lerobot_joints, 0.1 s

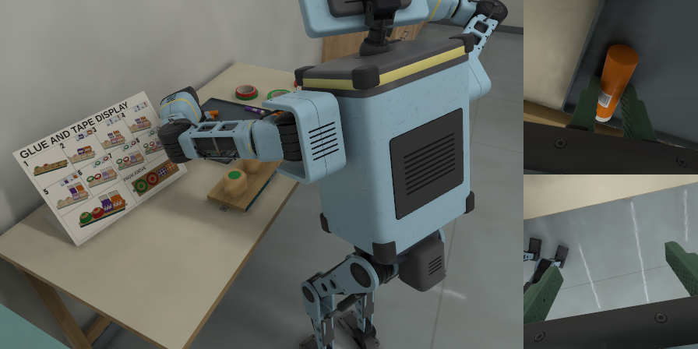R joints 150 72 -107 125 102 -94 -160, 397 -341 286, 20 -2 -98, 51 -85 12, 110. L joints 90 40 -78 71 97 -91 -106, 525 258 24, -28 -26 -92, 70 -71 -1, 23. Torso joints 457. Base. Camera -533 694 833, 66 -40 -64, -53 -85 -3
{"right_j1.pos": 149.9, "right_j2.pos": 72.1, "right_j3.pos": -106.6, "right_j4.pos": 124.6, "right_j5.pos": 102.0, "right_j6.pos": -94.3, "right_j7.pos": -160.2, "right_grip.pos": 100, "left_j1.pos": 90.0, "left_j2.pos": 39.7, "left_j3.pos": -78.0, "left_j4.pos": 71.0, "left_j5.pos": 97.3, "left_j6.pos": -90.8, "left_j7.pos": -105.8, "left_grip.pos": 21, "t1.pos": 457.2, "forward.pos": 0.0, "left.pos": 0.0, "turn_left.pos": 0.0}

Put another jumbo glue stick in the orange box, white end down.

{"right_j1.pos": 150.0, "right_j2.pos": 72.2, "right_j3.pos": -106.6, "right_j4.pos": 124.7, "right_j5.pos": 102.0, "right_j6.pos": -94.3, "right_j7.pos": -160.2, "right_grip.pos": 100, "left_j1.pos": 91.1, "left_j2.pos": 40.4, "left_j3.pos": -77.2, "left_j4.pos": 72.7, "left_j5.pos": 97.8, "left_j6.pos": -92.1, "left_j7.pos": -104.6, "left_grip.pos": 18, "t1.pos": 457.2, "forward.pos": 0.0, "left.pos": 0.1, "turn_left.pos": 0.0}
